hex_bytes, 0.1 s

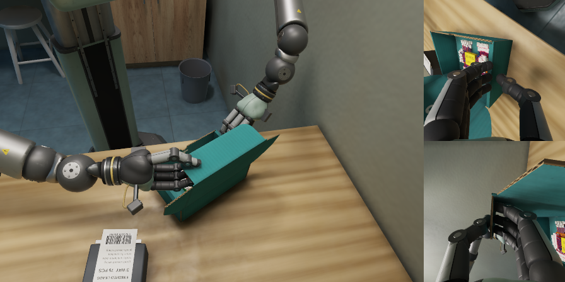R 3 495 330, 99 -3 11, 4 100 -5, 0, tips 0 -11 144, 23 6 147, 0 4 145, -23 2 145. L 115 630 527, -45 82 -36, 64 57 51, 6, tips 0 12 145, 23 -11 147, 0 -11 147, -23 -11 146. Base. Camera 1515, 7 77 63, 100 -9 0

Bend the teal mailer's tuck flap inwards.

7FA8217FE8857F4741FFF800800800800800800800800800800800800800800800800800800F86800800800800800800800800800800800800800800800
